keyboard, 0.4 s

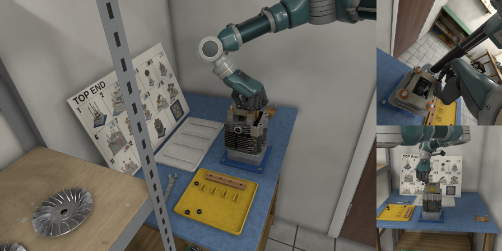R 144 435 682, 6 100 -2, 89 -6 -45, 2, tips 18 34 106, 18 58 107, 7 44 66, -10 41 59, -22 41 53. Base. Camera 1443, -6 57 82, 99 10 0

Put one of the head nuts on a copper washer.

> e6 x2
